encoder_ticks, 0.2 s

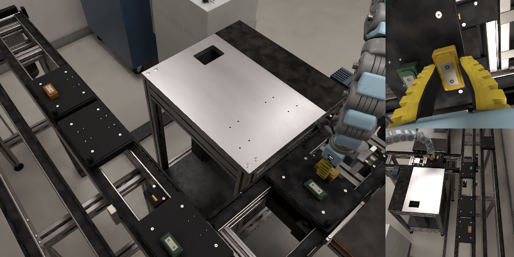R joints 35 32 -32 -7 7 -22 -63, 718 121 924, 0 0 -100, -100 0 0, 29. Torso joints 339. Base. Camera 1352 268 1800, -38 -48 -79, -77 64 -1
2441,2417,1679,1969,2128,1800,1331,29,339,0,0,2048

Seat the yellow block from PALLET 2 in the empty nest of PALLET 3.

2434,2416,1692,1983,2122,1781,1299,5,340,0,0,2048
